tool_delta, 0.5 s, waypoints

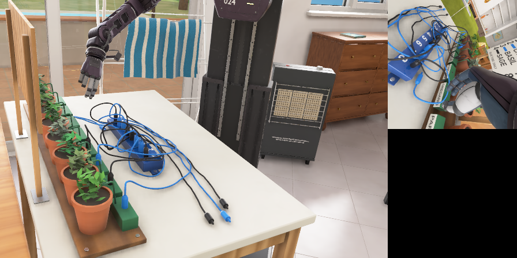R -309 419 1176, -30 95 -8, 26 0 -97, 19, tips 13 23 105, 20 55 106, 5 55 105, -8 33 56, -18 32 50. Base. Camera 536, 4 40 92, 100 -9 0

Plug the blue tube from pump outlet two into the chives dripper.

R497490504501500501499t500500500i500500500m500500500r500500500l500500500
